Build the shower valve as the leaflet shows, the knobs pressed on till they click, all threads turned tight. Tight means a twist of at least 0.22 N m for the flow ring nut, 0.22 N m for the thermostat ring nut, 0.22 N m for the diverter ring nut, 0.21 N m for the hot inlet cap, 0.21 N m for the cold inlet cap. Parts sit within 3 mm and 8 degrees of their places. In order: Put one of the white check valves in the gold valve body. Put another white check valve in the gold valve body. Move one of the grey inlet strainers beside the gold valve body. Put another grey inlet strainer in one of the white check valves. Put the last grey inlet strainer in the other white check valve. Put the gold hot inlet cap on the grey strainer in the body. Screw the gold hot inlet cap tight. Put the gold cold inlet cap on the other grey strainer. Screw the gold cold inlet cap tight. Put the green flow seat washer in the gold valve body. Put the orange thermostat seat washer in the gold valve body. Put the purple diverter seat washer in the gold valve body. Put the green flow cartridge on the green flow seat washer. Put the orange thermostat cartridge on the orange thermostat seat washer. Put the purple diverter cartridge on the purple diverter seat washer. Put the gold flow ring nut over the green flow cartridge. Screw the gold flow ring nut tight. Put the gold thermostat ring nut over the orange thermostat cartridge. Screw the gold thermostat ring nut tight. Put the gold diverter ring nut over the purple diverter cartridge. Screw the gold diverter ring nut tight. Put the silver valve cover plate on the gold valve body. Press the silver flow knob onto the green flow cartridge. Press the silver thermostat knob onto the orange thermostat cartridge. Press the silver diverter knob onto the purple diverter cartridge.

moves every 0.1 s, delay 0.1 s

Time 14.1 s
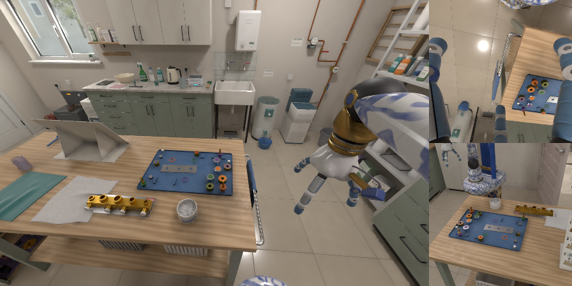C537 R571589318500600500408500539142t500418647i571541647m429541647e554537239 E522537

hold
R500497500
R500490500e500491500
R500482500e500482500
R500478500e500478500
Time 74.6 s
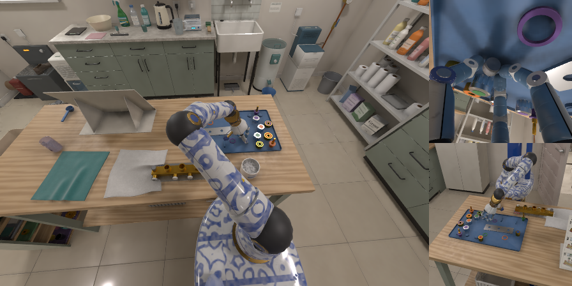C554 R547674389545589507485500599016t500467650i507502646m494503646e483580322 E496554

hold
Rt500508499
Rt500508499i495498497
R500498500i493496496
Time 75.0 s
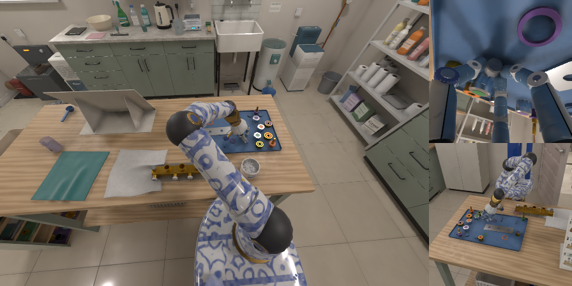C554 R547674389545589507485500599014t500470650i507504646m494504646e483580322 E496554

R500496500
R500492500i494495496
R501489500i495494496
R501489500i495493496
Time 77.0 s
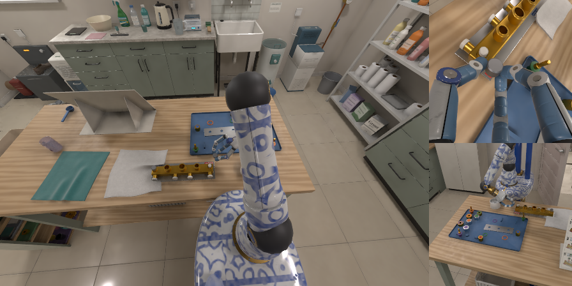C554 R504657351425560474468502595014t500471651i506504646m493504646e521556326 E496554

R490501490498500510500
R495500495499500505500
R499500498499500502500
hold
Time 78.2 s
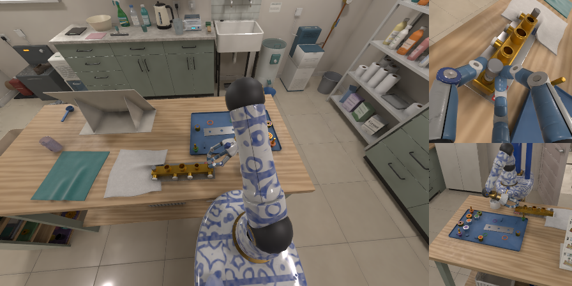C554 R499662344419547465468514594014t500471651i506504646m493504646e521564333 E496554

R500506500
R500505500
R500504500
R500504500
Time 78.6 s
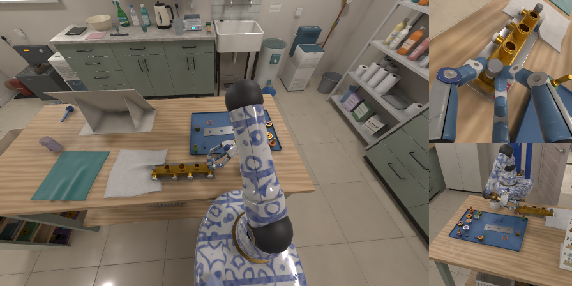C554 R499664344419547465468514594014t500471651i506504646m493504646e521566334 E496554

R500504499
R500504499
R500504499
R500503499
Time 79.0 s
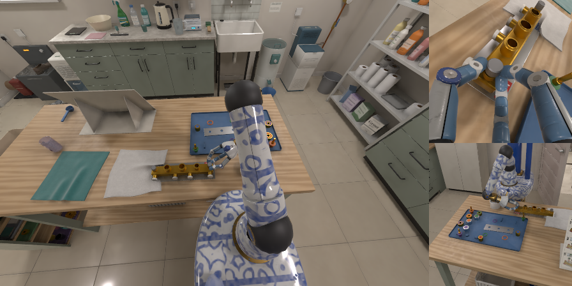C554 R499666344419547466468514594013t500471651i507504646m494505646e522567336 E496554

R500502499i496498498
R500502499i496499499m499498500
Ri496499498
Rt500505499i496498498m498498500
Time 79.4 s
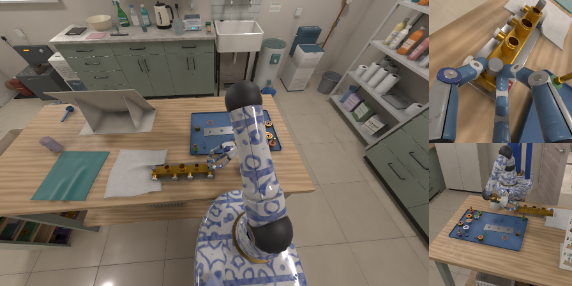C554 R499667344419547466468514594014t500472651i509505647m497505645e522567336 E496554

R499501500m497498501
Rt500502499i499500499m499501501
Rt500496499i497499500m497502502
hold
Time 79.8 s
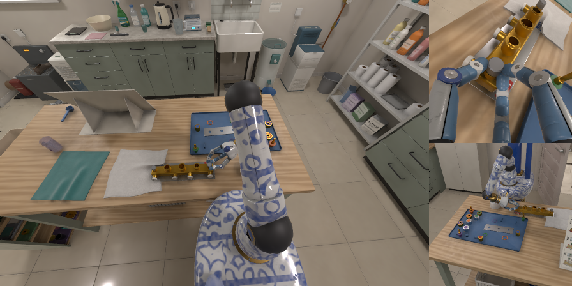C554 R499667344419547466468514594015t500472651i510505647m497506645e521568336 E496554

Rt500496498m495501502
Rt500495499m494501503
Rt500492500m493500503
Rt500490501m493500503
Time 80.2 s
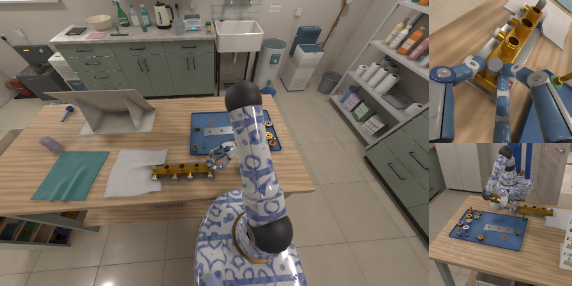C554 R499667344419547466468514594019t500466649i509505648m496507646e521568336 E496554

Rt500490501m492500503
Rt500491500m491499503
Rt500492499
Rt500493499
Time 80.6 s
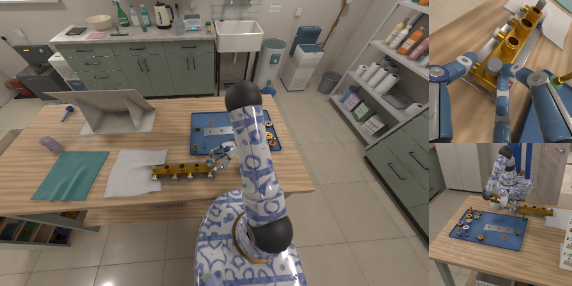C554 R499667344419547466468514594027t500454650i509505648m496506646e521568336 E496554

Rt500493499
hold
hold
R500501500
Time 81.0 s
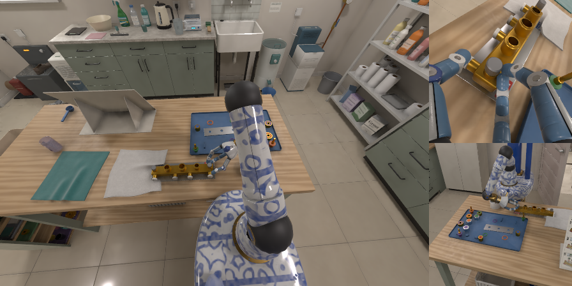C554 R499667344419547466468513594032t500446649i509505648m496506646e522568336 E496554

R499501501
R500500503
R501499504
R504496504m494502503
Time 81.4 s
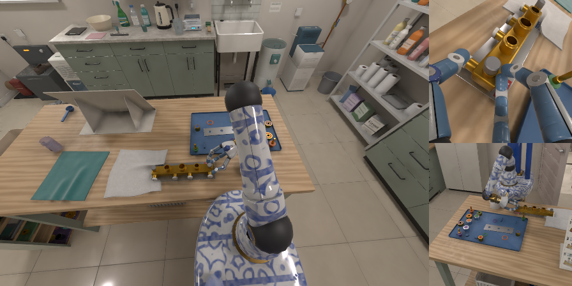C554 R499667346419547465468514594032t500446649i508504648m493505647e522568336 E496554

R508492504m496503502e501498499
R511489505m501505500
R514486506t500504499m504500498
R514486507t500506499m503497498
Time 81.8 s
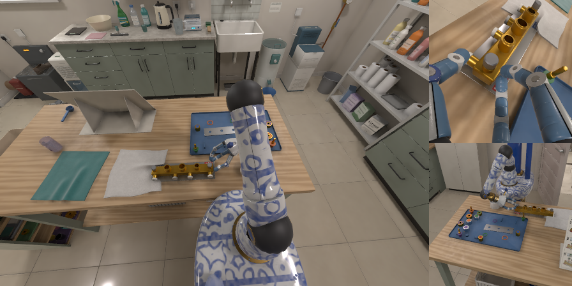C554 R504662348419547466468514594033t500447648i507504647m492509648e524566335 E496554

R513488506t500506499
R509491504t500505499m501497499
hold
Rt500502499
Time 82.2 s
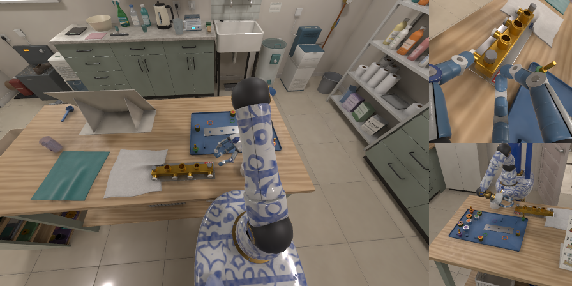C554 R508658350419547466468514594027t500453647i507504647m492505647e525564334 E496554

hold
Rt500504500i502501500m498500500
R501499504501500499500t500515500i519511499m482510500
R503499510502500497500
R505499519503501493500
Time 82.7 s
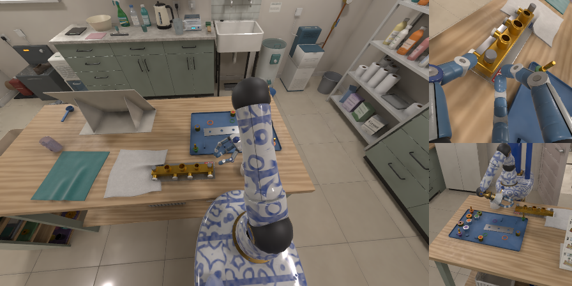C554 R508658350419548466468513594028t500460647i511506647m488507647e526564334 E496554

R508499529504501490500i507504500
R512499541506502487500e492502500
R515499552508502483500e489504501
R515499557510503480500e490505502
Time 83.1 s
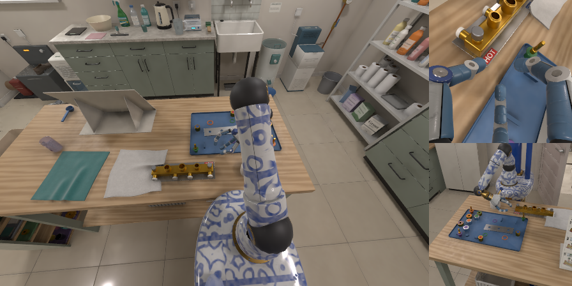C554 R512658363426561470471512595044t500469647i525515646m475515647e524564334 E496554

R516499559511503480500e491508504
R516499559511503480500e491513507
R516500559511504480500e491516509
R516500559511504481500e492519510
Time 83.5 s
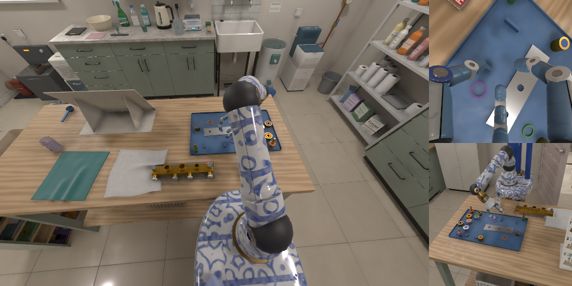C554 R521658393451586484478505597044t500469647i526515646m474515647e519571337 E496554

R516501559511504481500
R516502559512504480500
R516503559512503480500
R515505553511503483500
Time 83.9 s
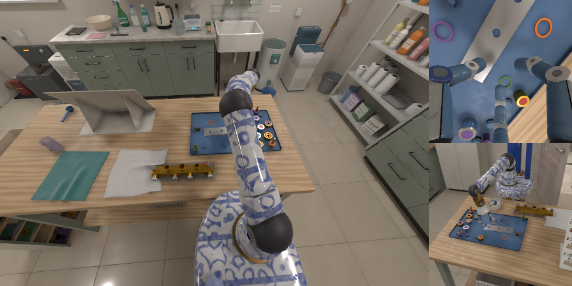C554 R528659416474597498483497598044t500469647i526515646m474515647e518580342 E496554

R512507544510503486500
R508508530508502490500
R505509518506501493500
R503507510504501496500
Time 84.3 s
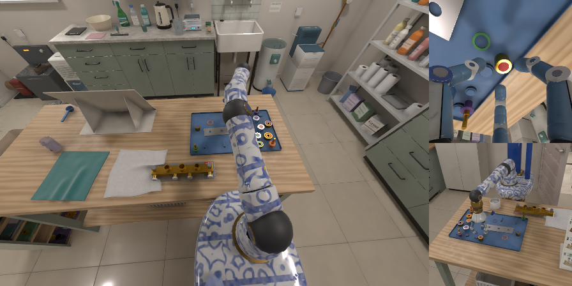C554 R534661435496599511484489598044t500469647i526515646m474515647e522593349 E496554

hold
hold
R500501500
R500506500499503500500
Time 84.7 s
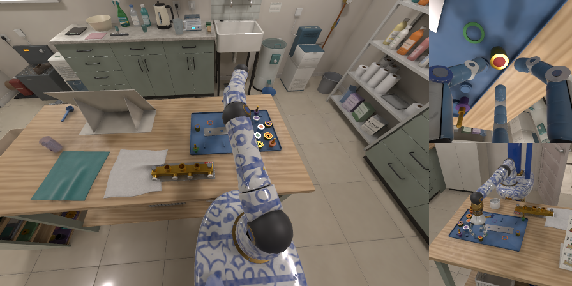C554 R535663438499599514485486598044t500469647i526515646m474515647e521595349 E496554

R501512499498505500500
R501515499499505501500
R500516500500504501500
R500513500
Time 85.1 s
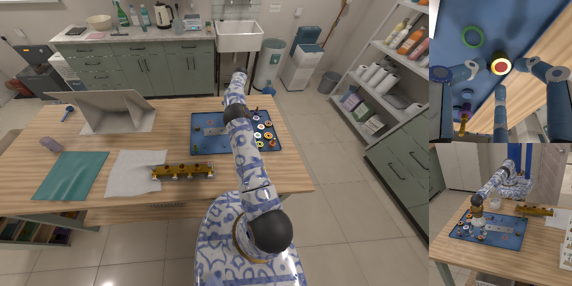C554 R535669438500599512491488599044t500469647i526515646m474515647e522599350 E496554

R500509500
R500506499
R500504500
hold
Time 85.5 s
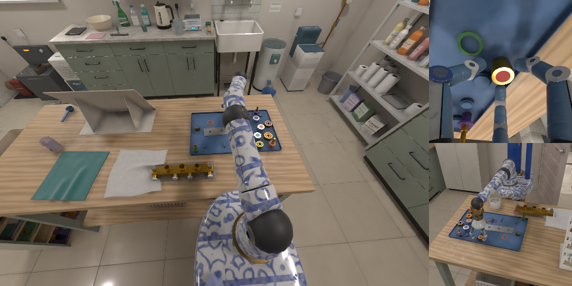C554 R535673438500599512492488599044t500469647i526515646m474515647e522600350 E496554

hold
hold
Rt500505500i496498500m505497500
hold
Rt500505500i496498500m505497500
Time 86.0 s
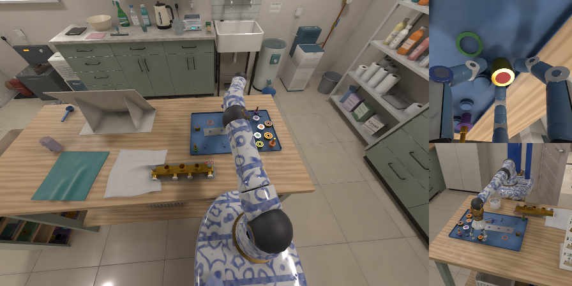C554 R535673438500599512492488599040t500472647i524514646m476514647e522600350 E496554

R500500499500499500500t500505500i496498500m504498500
Rt500501500i499499500m502499499
Rt500509496i488493495m512493494
R500499500500499500500t500519491i477486487m524486486
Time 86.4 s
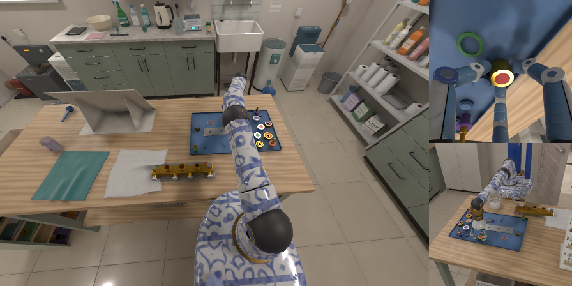C554 R535673438500599512491488599028t500477646i520512646m482510646e521600350 E496554

Rt500520490i475485485m525486485
Rt500516493i480489489m519489489
Rt500515493m518490490
R500500500500499500500i481490490
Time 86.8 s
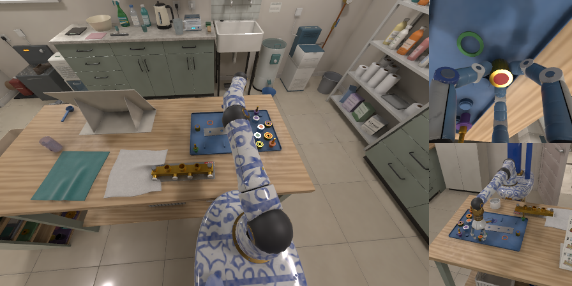C554 R535673438499599512490488599024t500479645i518510645m484509645e522600350 E496554

R500499500m517490490
R500493500500498500500
R500486498500496499500e497496500
R498478493499494499500
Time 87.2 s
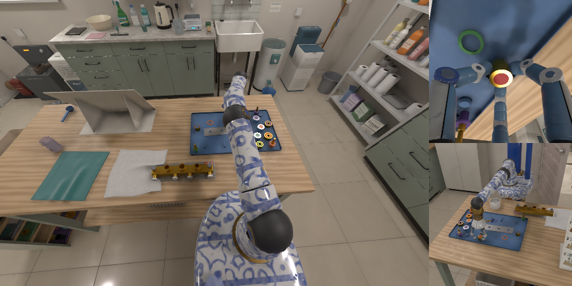C554 R535670437500599512487488598024t500479645i518510645m484509645e521599350 E496554

R495471487499492500500t500516493i480489489m519489489
R490469473500489500500t500518491i478488487m521488487
R485471459499486500500i478487487
R481477450499485499500t500517492m521488488e467451464
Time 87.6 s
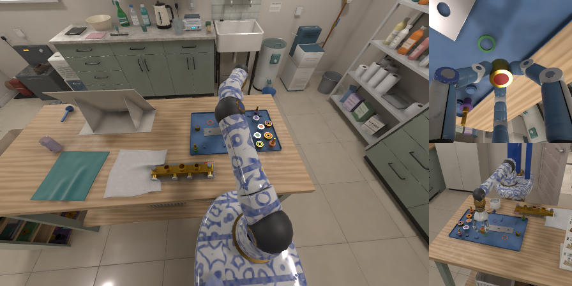C554 R532659429498599512473488596024t500479645i518511645m484509645e515587345 E496554

R481484447499485499500m520488488e471456461
R480489446498485499500e479460460
R481492445498486499500i479488488e485464460
R481495445498486500500e490467459
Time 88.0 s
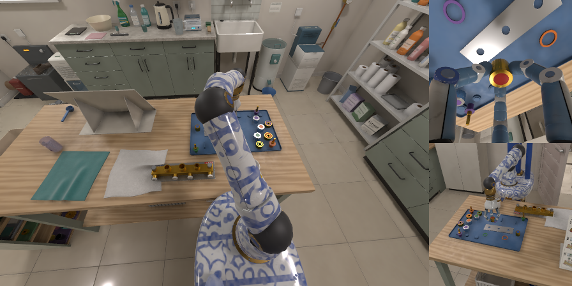C554 R522652402495599511450488586024t500479645i518510645m484509645e501563322 E496554

R480496445498485500500m519489489e495469459
R480497446499485499500e500471458
R480497445499485499500t500516493i480489489e505472458
R480498445498485500500e509474459
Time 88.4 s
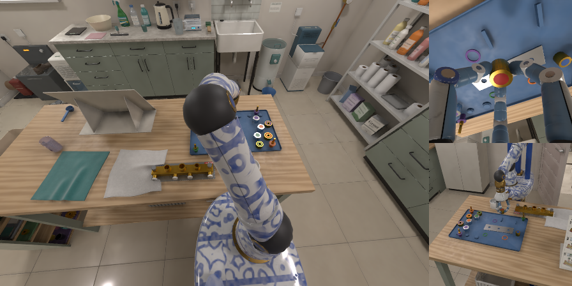C554 R513651378493599510432488572024t500479645i518510645m484509645e502549303 E496554

R480499445499485500500e514477460
R480499446499485500500m518489489e520478460
R481498447499486500500t500515493i481489490m518490490e525481464
R484499455499488500500i482490490m517490490e525485471
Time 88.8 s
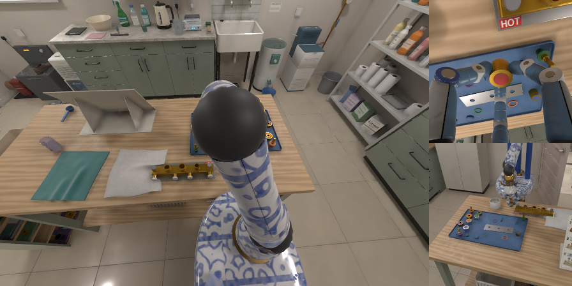C554 R505651357491599508419488557024t500479646i518510645m484509645e508541290 E496554

R488500464499490500500e522489480
R491500475499493500500
R494499484499496500500
R497499492500498500500t500514493m516490491
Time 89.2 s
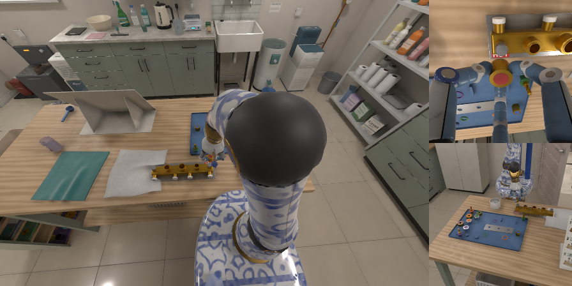C554 R499651342490599506412488545024t500479646i518510645m484509645e519535279 E496554

hold
Ri482490491
R500499501499500500500t500515493i482490490
Ri481489490m518490490
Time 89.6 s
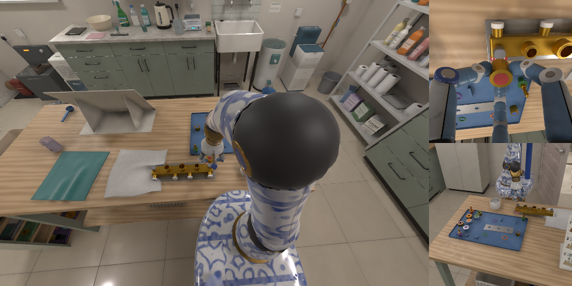C554 R499651342490599506411488545024t500479645i518511645m484509645e519535279 E496554

R500500500
hold
R499503499499500499500
R499508499498500497500
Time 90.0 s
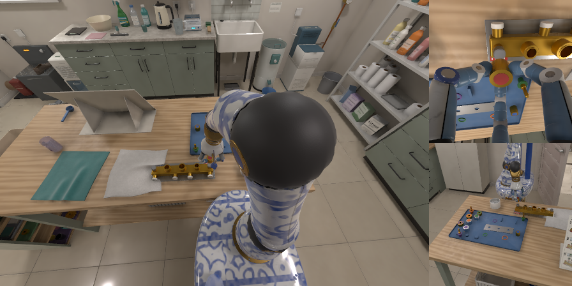C554 R499652342490599505411489545024t500479645i518510645m484509645e518535279 E496554

R499513499498500497500
R499515499i482490490m517490490
R500513500499500499500
R500509500
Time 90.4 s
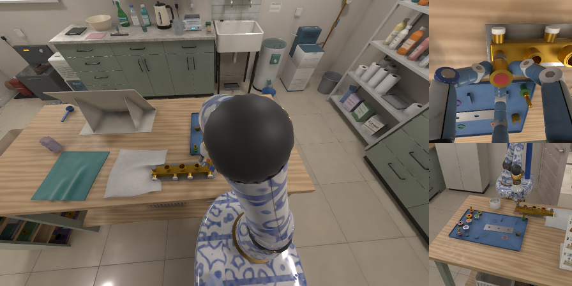C554 R498657341493600503411493545024t500479645i518510645m484509645e512537281 E496554

R500507500
R500507500
R501507500
R500507500
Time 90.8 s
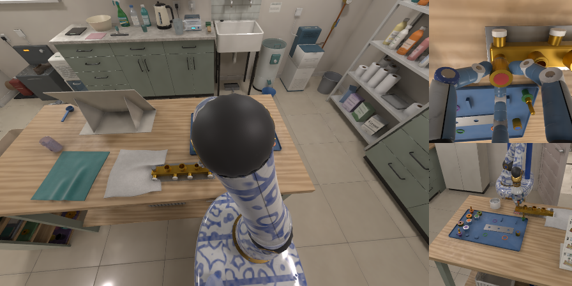C554 R498661341494600502411493545024t500479645i518510645m484509645e508539284 E496554

R500506500
R500506499
R500504500
R500503500
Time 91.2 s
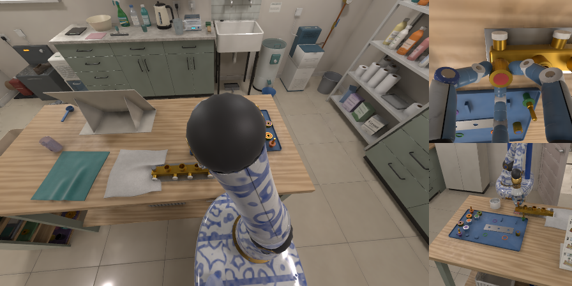C554 R498663341494600503411493545024t500479646i518510645m484509645e506540286 E496554

Rt500516493i481489490
Rt500517492i480489489m518489490
Rm519488489
Rt500515493
Rt500511495i485491493m514491493
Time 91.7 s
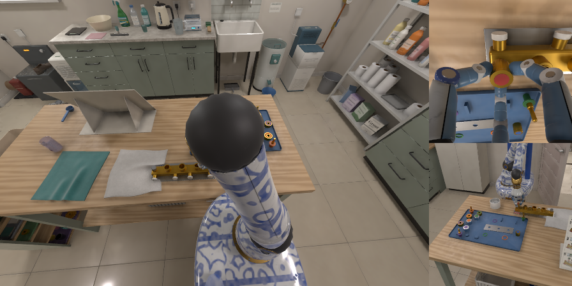C554 R498664341494600503411493545026t500479646i519512646m484510645e506540286 E496554

Rt500504499i495497498m505497498
Rt500499500i501500500m499500500
R500501500500499500500t500499500i501500500m499500500
Rt500498500i501501500m499500500
Rt500498500i501501500m498501500
R500500500500499500500t500495500i504502500m494503500
R500499500500494499500t500495500i504502500m493504500
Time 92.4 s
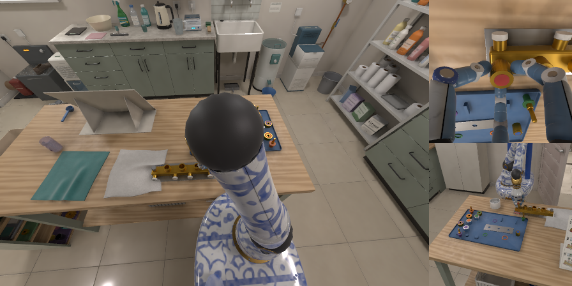C554 R498664341494600503410493544030t500477646i521513646m481511646e506540286 E496554

R500498500500487498500t500496501m495503501e498501498
R500497500500474497500t500498501
R500498500500461496500t500498501m499501501
R501499500500455497500t500499500
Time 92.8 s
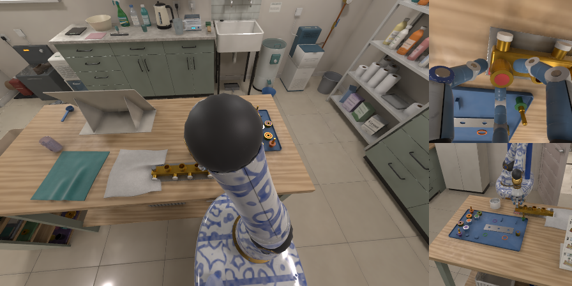C554 R498663341497600501401497515041t500472647i524515646m475514646e507540287 E496554

R500499500500454497500i501500501e505498504
R500500500500454498500
R500501499500454499500
R500501500500454500500
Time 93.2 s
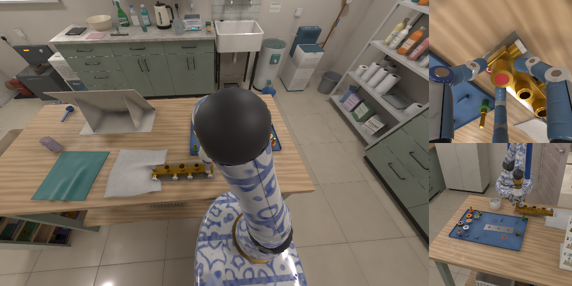C554 R499664341500600500416500446043t500471647i526515647m475515647e510539289 E496554

R500501500500458500500e505499504
R500501500500474500500
hold
hold
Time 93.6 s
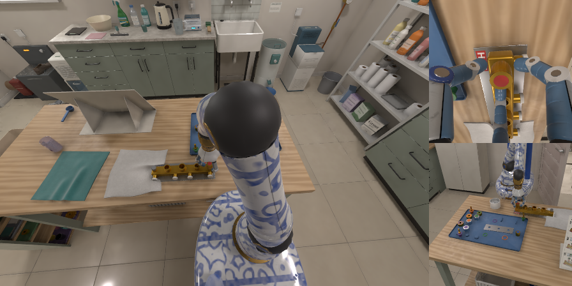C554 R498664341500600500451500413043t500471646i526515647m475515647e512539290 E496554

hold
Rt500503500i497498500m503498500
R500500500500502500500t500505500i495497500m505497500
Ri495497500
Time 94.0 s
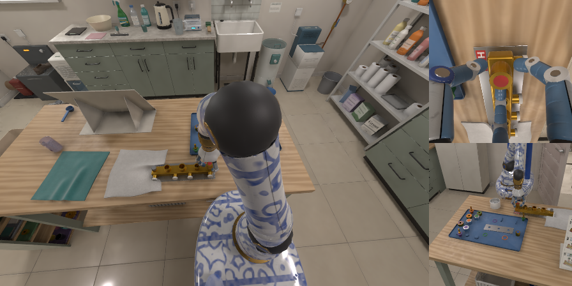C554 R498664341500600500451500413037t500473646i523513647m477513647e511539290 E496554

R500500500500502500500t500505500i495497500m504497500
R500500500500502500500t500504499i494496498m506496498
R501500500500502500500t500513495i483490491m518490491
R501499500500502500500t500501501i499500500m501499500
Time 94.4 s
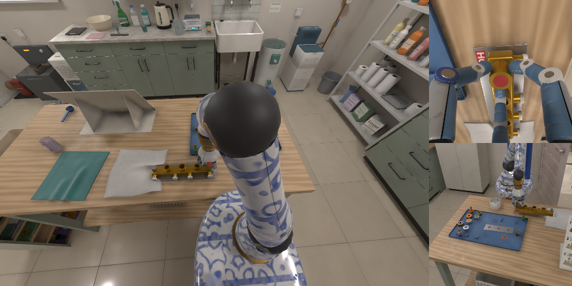C554 R498664341500600500449500414027t500479646i519510647m481511647e511539290 E496554

R501499500500504500500t500499501
R501499500500514500500t500498501i501501501
R500500500500527500500
R500500500500541500500m502498499
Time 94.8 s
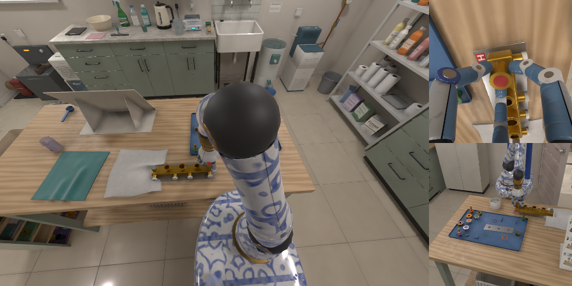C554 R498664341500600500430500428029t500478647i519511647m480513648e511539290 E496554

R500500501500552500500t500501500m502497499e487504494
R500500501500556500500
R500500500500557500500i499500499m503497499
R501500500500557500500m503498499e483506492
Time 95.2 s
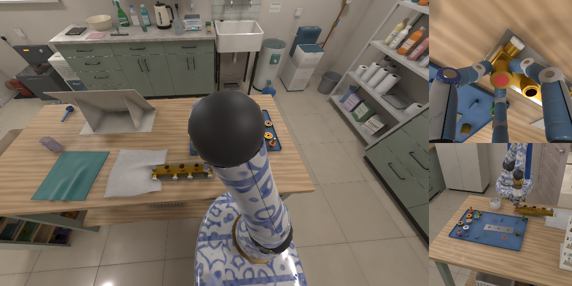C554 R498664341500600500400500504029t500479647i520511647m481511647e505541287 E496554

R501500500500557500500i498500499
R500500500500557500500i496500499e480508491
R500501501500557500500m502499499
R500500500500557500500
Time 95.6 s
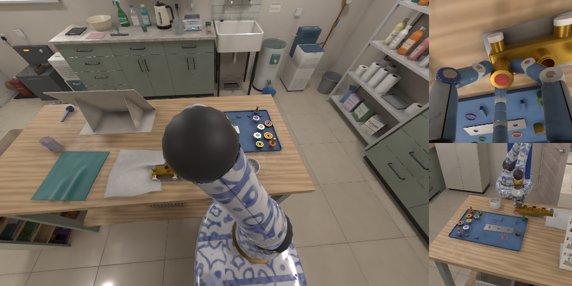C554 R498664341500600500440500580028t500478647i520512647m482510647e496545283 E496554

R501500500500556500500i496499498e478513490
R500500500500556500500m501499499
R500500500500557500500t500501499i495499498m500499499e475517490
R501501500500557500500
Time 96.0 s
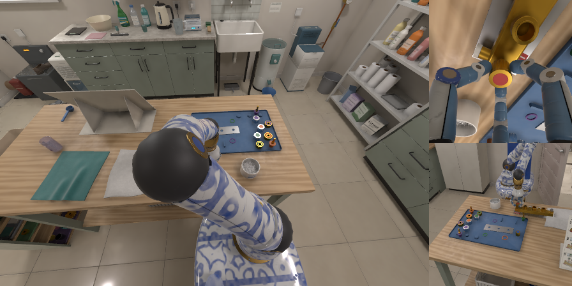C554 R498664341500600500523500597028t500477647i519512646m482511646e486551278 E496554

R500501500500557500500e477519491
R500500501500557500500
R501500501500556500500t500502499e477522492
R501500500500556500500t500505498i496498499m503498499
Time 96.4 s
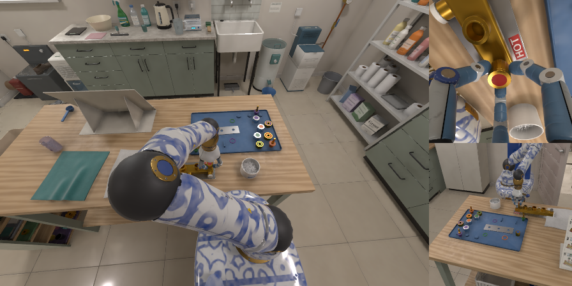C554 R498664341500600499584500554028t500477647i518511646m482511646e478557276 E496554

R500500500500557500500t500510496i492495496m509495496
R501501500501557500500t500514494i487491493m515492492e483522494
R501500501501557500500t500514494i487491493m516491492
R501500501500557500500m515491493e485523497
